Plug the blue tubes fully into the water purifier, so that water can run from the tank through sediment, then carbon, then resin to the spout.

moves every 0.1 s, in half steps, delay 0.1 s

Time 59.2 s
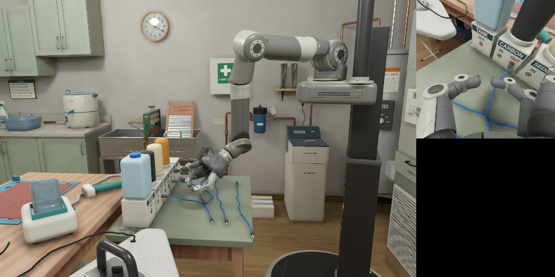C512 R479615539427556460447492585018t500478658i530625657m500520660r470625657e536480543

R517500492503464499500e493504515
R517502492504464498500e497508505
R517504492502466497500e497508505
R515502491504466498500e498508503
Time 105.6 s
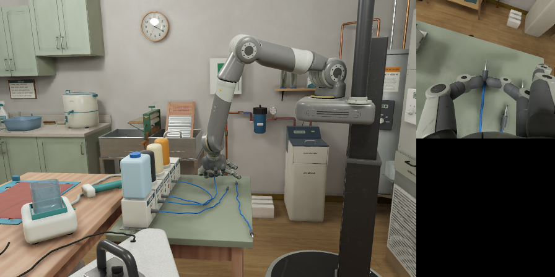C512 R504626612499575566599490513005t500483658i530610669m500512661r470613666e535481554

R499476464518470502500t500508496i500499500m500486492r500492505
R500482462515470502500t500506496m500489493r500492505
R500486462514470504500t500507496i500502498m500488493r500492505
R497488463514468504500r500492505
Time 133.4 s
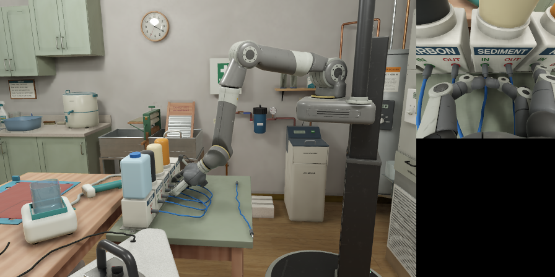C512 R458628563426565517520498598000t500488657i530603673m500508659r470596676e533488557

R504488500t500504497i500505497m500492495r500512494
R507484500497500501500t500495500i500517488m500506499r500520488
R506474499497500498500t500491500i500518488m500512500r500522485
R503458480494500494500t500491500i500516489m500512500r500516489
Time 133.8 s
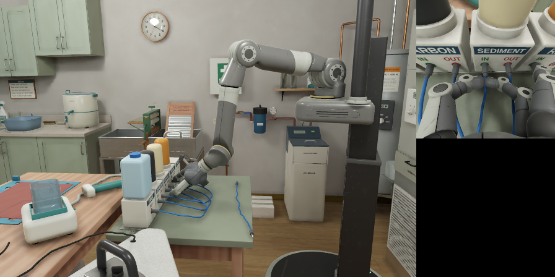C512 R458627563426565516520498598000t500486658i530607670m500509660r470605671e533486557

R505452458492500490500i500510492m500508501r500512490
R510446435495500490500t500497501m500503501r500511491
R518446429501502491500i500504497r500509492
R539452463506510499500i500505496m500499500r500503497e545454431
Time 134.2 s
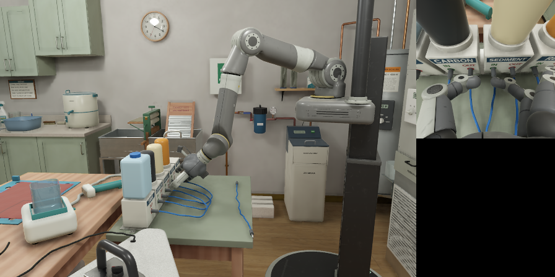C512 R459617555429569513520502598019t500478658i530621660m500520660r470623658e537474555

R556458512508522505500t500501500i500503497r500498502e543464439
R562476536509530508500
R563496542508534510500
R561508543508536510500i500503497
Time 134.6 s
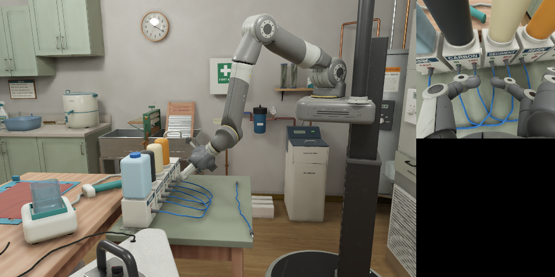C512 R470608554431567526533498594018t500478658i530623659m500519660r470626656e545466543

R559512541509536508500
R558512543510538506500
R558514543508538505500
R558514543508538503500
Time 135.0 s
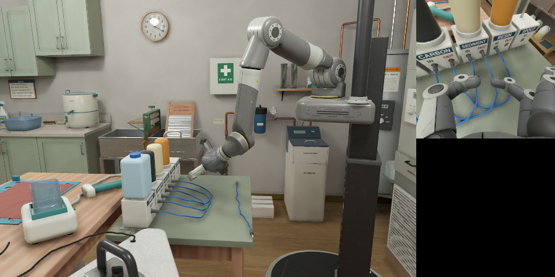C512 R485610564438561550560496580017t500479658i530622659m500519660r470625657e549472532

R557514545506538501500
R557514545504538500500
R557514545504538498500
R557514545500538496500
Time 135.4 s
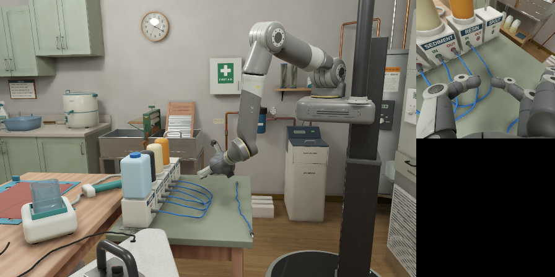C512 R498612574454558567580494560017t500479658i530622659m500519660r470625657e549475530

R555514544499538494500
R552512544497536493500
R552512544494536494500
R551512543492536495500
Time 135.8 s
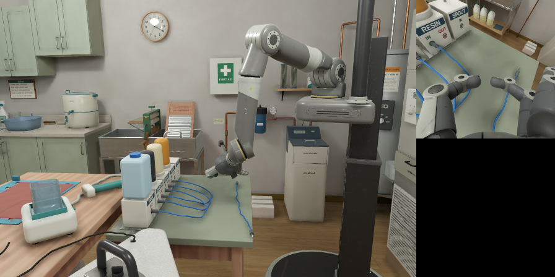C512 R510615582474561575592492539017t500479658i530622659m500519660r470625657e546476534

R551512543490536494500
R550516545487536494500e470492566
R549522547484534495500
R544532551483532497500
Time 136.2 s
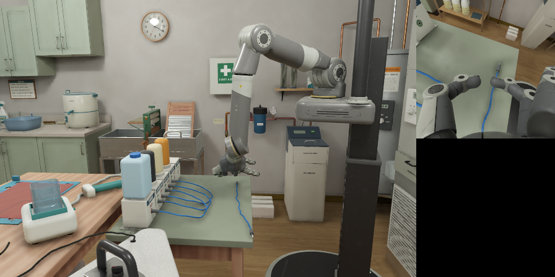C512 R523619593500568573599490510017t500479658i530622659m500519660r470625657e539474549

R537542551482528498500
R525546544481520500500
R512540533485510502500
R506522518492504502500
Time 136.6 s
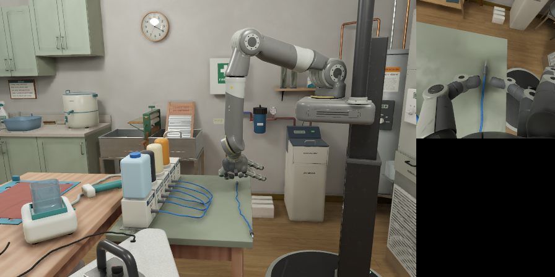C512 R530627602512576563599490493017t500479658i530622659m500519660r470625657e535477560

hold
hold
hold
R499508509497504501500
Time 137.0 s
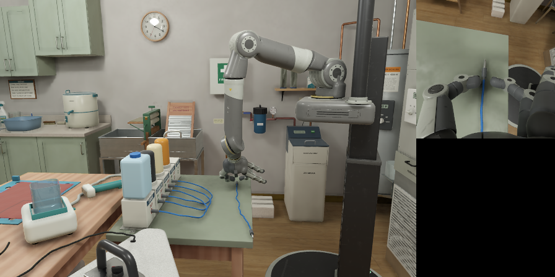C512 R531630604513579560599490492017t500479658i530622659m500519660r470625657e534478562

R501518517496506500500
R501524517496506500500
R501526510
R499520502
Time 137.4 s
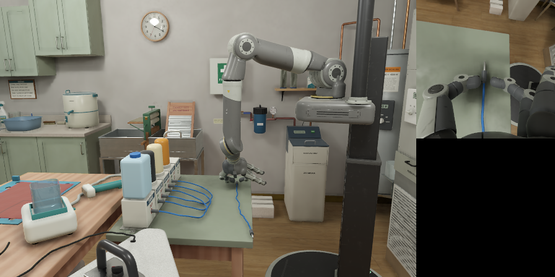C512 R531634607515580558599490488017t500479658i530622659m500519660r470625657e532480566

R500512500
hold
R500504500
Rt500499501
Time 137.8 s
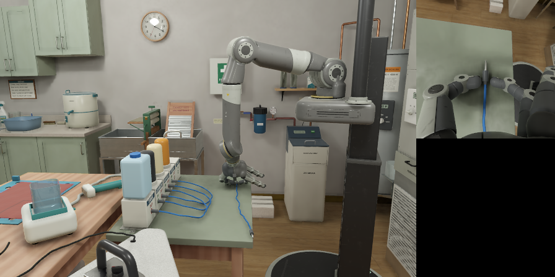C512 R531637607515580558599491488017t500479657i530622659m500519660r470625657e532483566

hold
Rt500502501i500502498m500496500
Rt500504501m500495500
Rm500495500
Rt500504501m500495500
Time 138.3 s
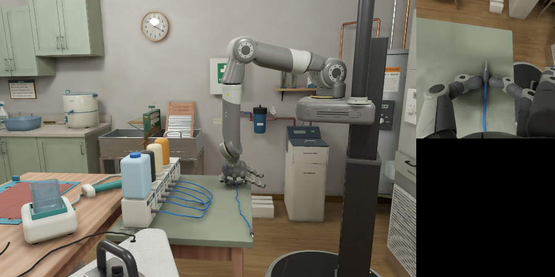C512 R531637607514580558599491488011t500481657i530622660m500516660r470625657e532483566

Rt500503501m500495500
Rt500503501m500499500
Rt500501499m500496497r500499501
Ri500501499m500495497r500497502
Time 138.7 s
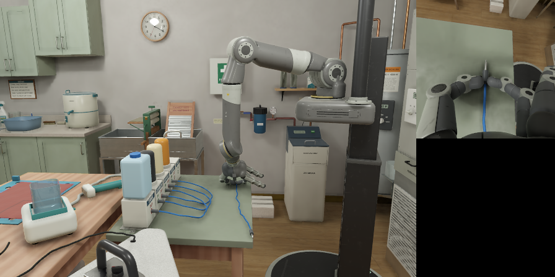C512 R531637607514580558599491488006t500484658i530621660m500514661r470625657e532483566

Rt500502499i500500499m500493497r500497503
Ri500499500m500494498r500497502
Rt500503499r500495504
Ri500502499m500493497
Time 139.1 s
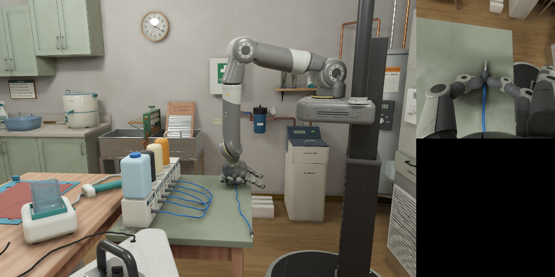C512 R531637607514580558599491488006t500483657i530617664m500513660r470621660e532483566

Rt500504498i500503498r500494505
R502500501t500505498i500502498m500492496r500494504
R502492501
R502478501503496499500t500506497i500499501m500490495r500496503
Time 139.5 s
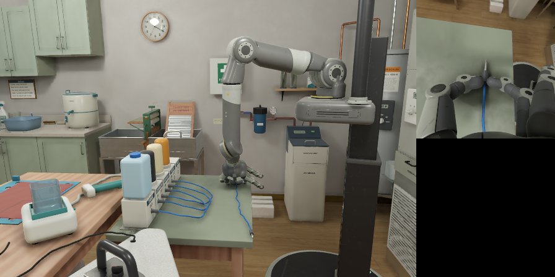C512 R531636607515580558599490488006t500483657i530617664m500512660r470614666e532483566

R499458502508488498500i500501500r500496503
R495446504514480497500i500499501r500492505
R491454506515474498500t500507497i500496503m500489494r500492505
R489466507516470501500t500507496i500493505r500492505
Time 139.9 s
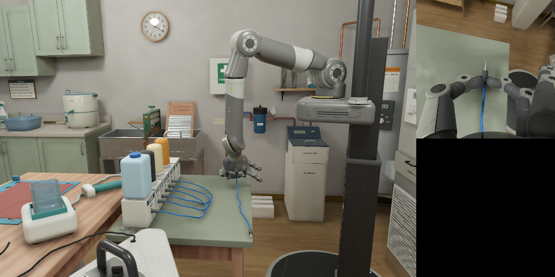C512 R530627608509576564599490499006t500483658i530614666m500512660r470608670e534477561

R488476509516468501500t500508495i500495503m500487492r500492504
R489482507516468501500t500507496i500496502m500489494r500493504
R488486509515468502500i500497502
R486488510514468504500i500494503r500495502
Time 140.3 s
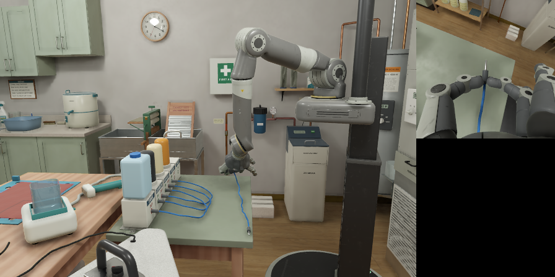C512 R526621610489567573596489525006t500484658i530608670m500512660r470598675e540477545

R484488511512466503500i500494504r500497501e518522452
R481490512511466505500t500508496i500496502m500488493e513522464
R478494512508466505500t500507496i500496502m500489494r500499500e510524469
R475496513508466503500t500508495i500499500m500486492e506524475
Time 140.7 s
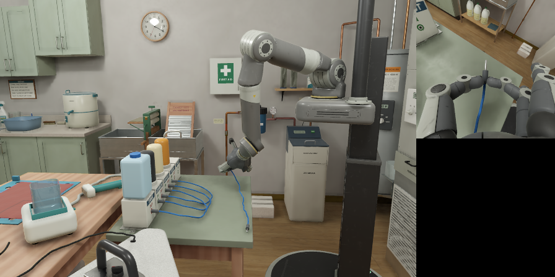C512 R522619613470561574588488545005t500484658i530602673m500512660r470595676e542481538

R471496513505466503500t500510494i500498501m500484491
R470498514503464502500t500511494i500497501m500482490
R467500515500464500500t500512493m500481488
R464500516500464500500t500513492m500479487
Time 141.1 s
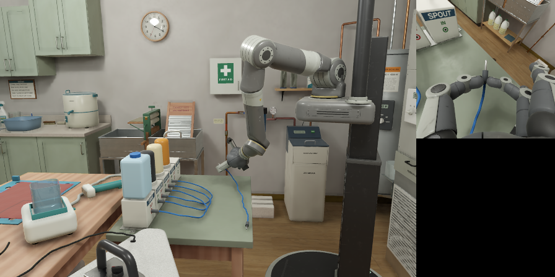C512 R514619616449558563571487569005t500484658i530598675m500512661r470594676e541486537

R462502516498464499500t500515491i500497501m500478486
R459504517497464498500
R454506516498464496500
R452506517498464496500
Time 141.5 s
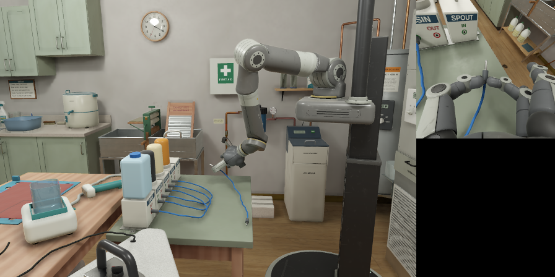C512 R506619618436560548552487584005t500484658i530595676m500512661r470594676e537488544

R447508517496466495500
R441512520495466492500e479504560
R430518522496466491500e481506557
R423522521496470491500e483508558
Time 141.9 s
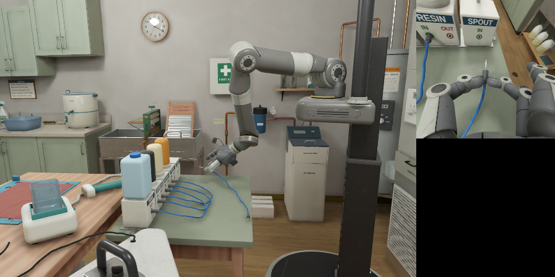C512 R493622622429564529527488595005t500484658i530595676m500512661r470594676e532490556

R428524517497482489500e489508540
R443522512499492490500e495508520
R467512503499496494500
hold
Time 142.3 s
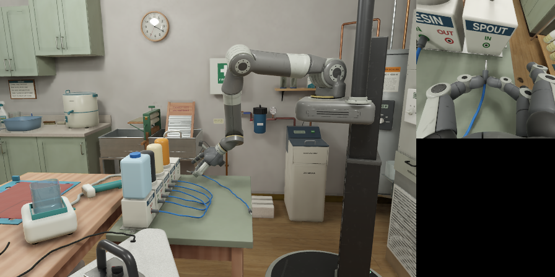C512 R479628625430569519514488598005t500484658i530595676m500512661r470594676e530492565

Rt500513492i500499500m500480487
Rt500509494i500497501m500485491r500498501
Rt500507496m500489494
Ri500499501r500499501
